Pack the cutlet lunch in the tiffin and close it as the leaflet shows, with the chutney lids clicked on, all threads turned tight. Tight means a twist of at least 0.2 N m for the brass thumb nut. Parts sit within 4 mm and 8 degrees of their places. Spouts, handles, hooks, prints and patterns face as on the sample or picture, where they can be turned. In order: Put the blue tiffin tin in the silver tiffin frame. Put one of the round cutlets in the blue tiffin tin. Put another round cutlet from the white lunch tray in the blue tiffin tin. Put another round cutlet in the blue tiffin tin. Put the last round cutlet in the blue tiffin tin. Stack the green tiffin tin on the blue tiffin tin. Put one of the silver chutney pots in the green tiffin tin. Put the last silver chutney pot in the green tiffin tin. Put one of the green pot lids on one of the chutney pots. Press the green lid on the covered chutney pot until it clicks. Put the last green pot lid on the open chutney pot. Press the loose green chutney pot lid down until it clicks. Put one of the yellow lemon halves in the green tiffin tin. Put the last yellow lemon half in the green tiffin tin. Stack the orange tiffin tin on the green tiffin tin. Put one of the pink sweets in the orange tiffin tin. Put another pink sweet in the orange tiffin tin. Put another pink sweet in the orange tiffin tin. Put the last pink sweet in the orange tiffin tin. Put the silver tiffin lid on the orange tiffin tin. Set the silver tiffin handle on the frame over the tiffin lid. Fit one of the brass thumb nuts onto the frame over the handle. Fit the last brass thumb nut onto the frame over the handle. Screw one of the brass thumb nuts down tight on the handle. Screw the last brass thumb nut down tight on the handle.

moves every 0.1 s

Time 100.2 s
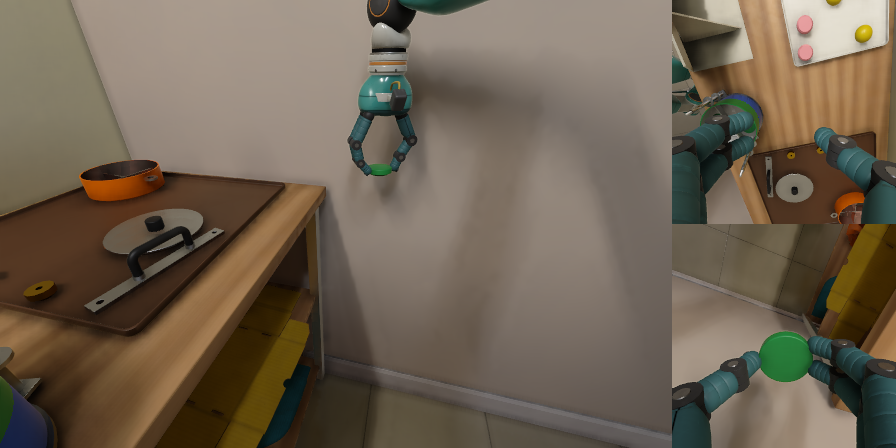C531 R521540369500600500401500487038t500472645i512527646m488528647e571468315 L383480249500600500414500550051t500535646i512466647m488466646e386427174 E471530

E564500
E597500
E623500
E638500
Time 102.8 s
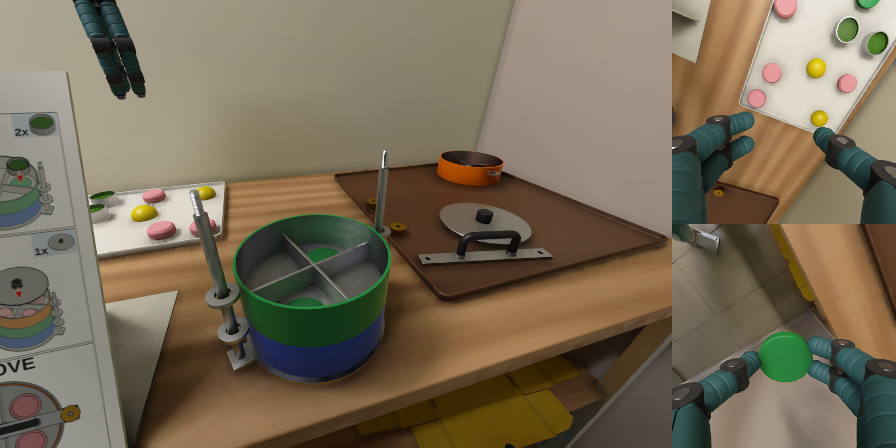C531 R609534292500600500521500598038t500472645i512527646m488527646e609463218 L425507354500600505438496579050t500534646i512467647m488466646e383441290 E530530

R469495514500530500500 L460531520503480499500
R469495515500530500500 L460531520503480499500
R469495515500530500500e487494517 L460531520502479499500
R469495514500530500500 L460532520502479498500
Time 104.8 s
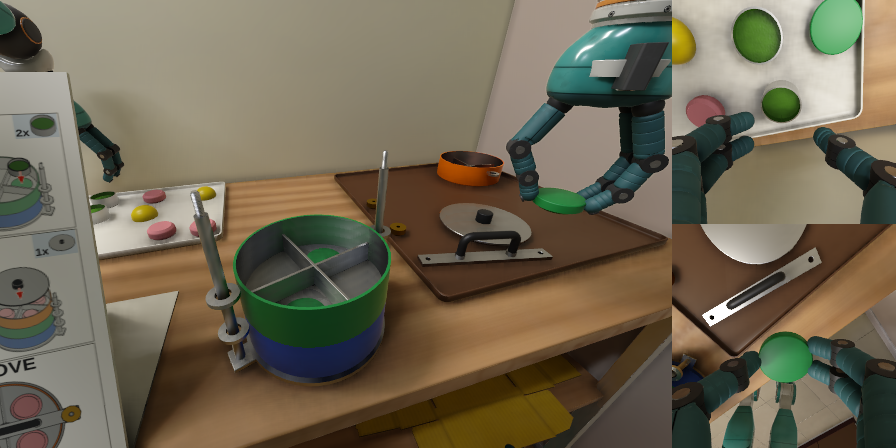C531 R560530314500600500593500464038t500472645i512527646m488527646e585461244 L377549379500599514400500498050t500534646i512467647m488466646e393462304 E530530

L501508498496500500500
L502515496493500500500
L502519496494500500500
L501518498497500500500
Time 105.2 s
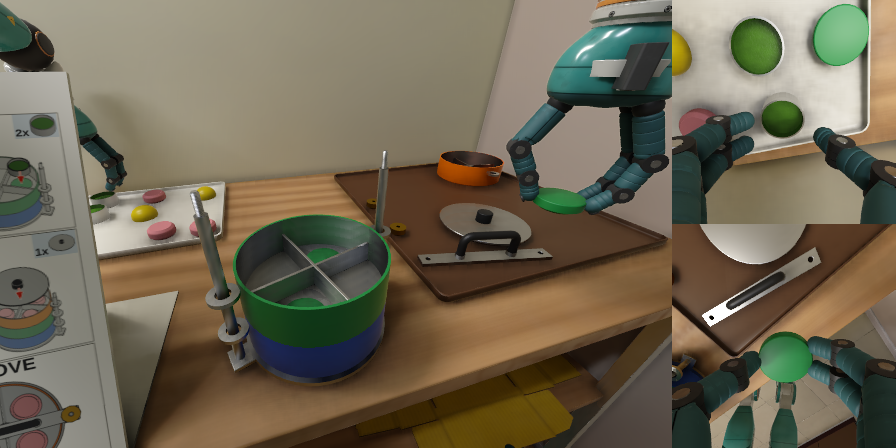C531 R560530314500600500593500464038t500472645i512527646m488527646e585461244 L378554377500600507400500498050t500534646i512467647m488466646e397468306 E530530

L500516499
L500514499
L500508500
L500503501
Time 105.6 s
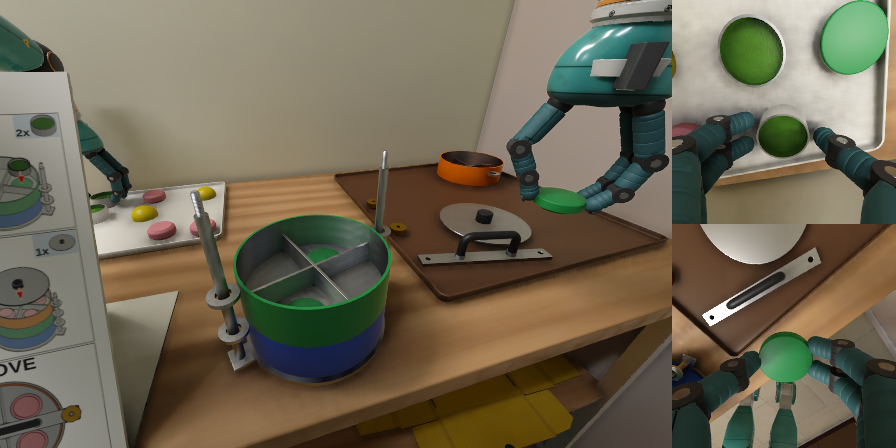C531 R560530314500600500593500464038t500472645i512527646m488527646e585461244 L378560377500600506400500498050t500534646i512467647m488466646e398473307 E530530

hold
Lt500496500i500504500m500504500
Lt500495500i500505500m500505500
Lt500495500i500505500
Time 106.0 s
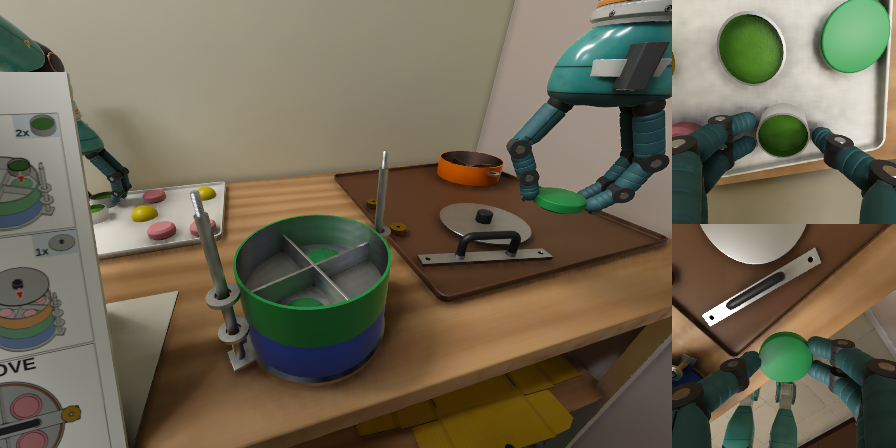C531 R560530314500600500593500464038t500472645i512527646m488527646e585461244 L378560377500600506400500498047t500533646i512469647m488468647e398473307 E530530

Lt500495500i500505500m500505500
Lt500495500i500505500m500505500
Lt500499500i500501500m500505500
Lt500498499i500502499m500501499
Lt500494498i500504499m500503499
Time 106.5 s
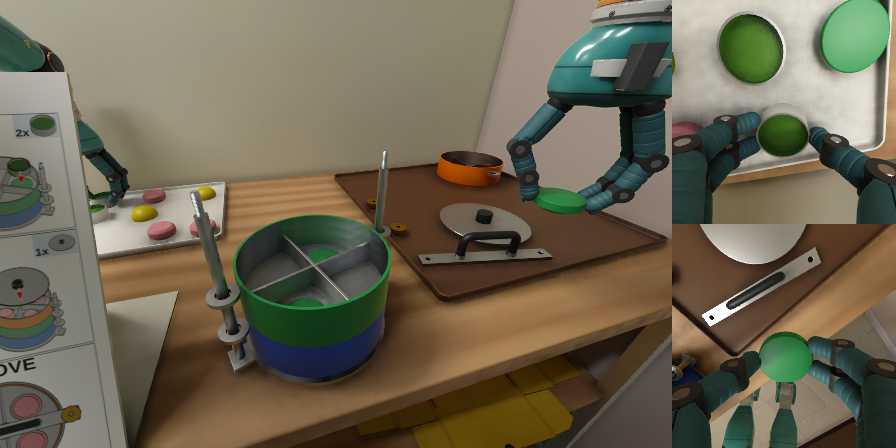C531 R560530314500600500593500464038t500472645i512527646m488527646e585461244 L378560377500600506400500498039t500529646i512472647m488473647e398473307 E530530

Lt500490497i500506498m500505498
Lt500490498i500507499m500506499
Lt500491498
hold
Li500508498m500507499
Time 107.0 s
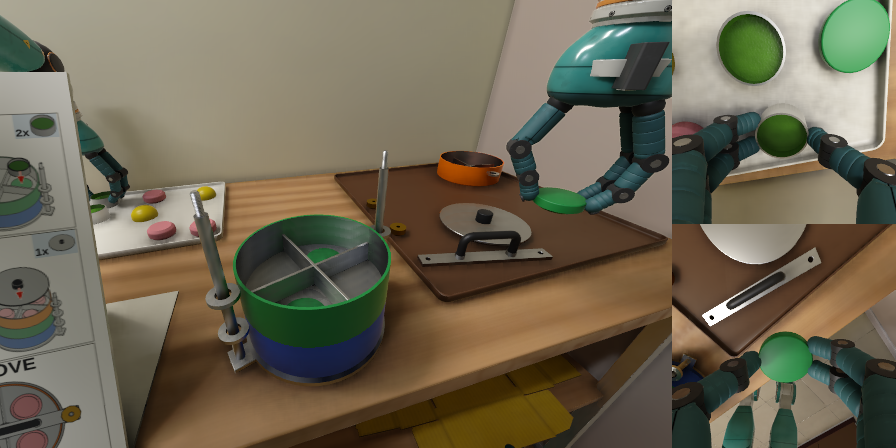C531 R560530314500600500593500464038t500472645i512527646m488527646e585461244 L378560377500600506400500498037t500527645i512473647m488473646e398473307 E530530

hold
hold
L500491500499506500500
L500482499499512501500
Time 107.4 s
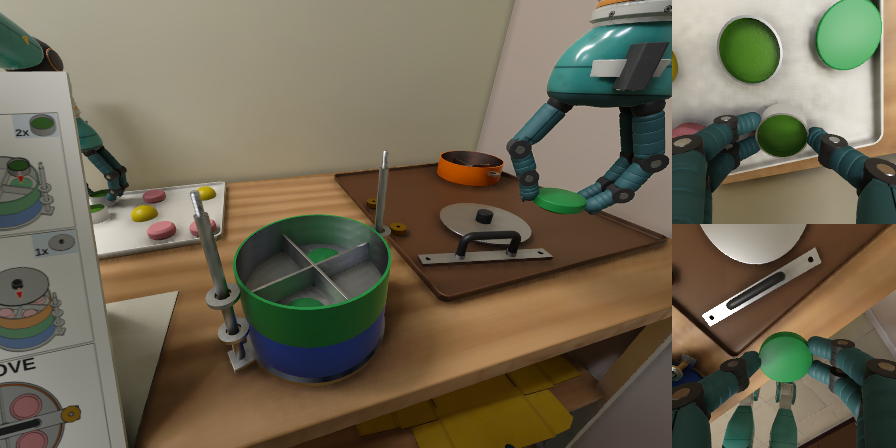C531 R560530314500600500593500464038t500472645i512527646m488527646e585461244 L378557377500600505400499504037t500527645i512473647m488473647e398473307 E530530

L503473498500517501500
L508470495499521502500
L520473490499525502500
L531480485499528502500
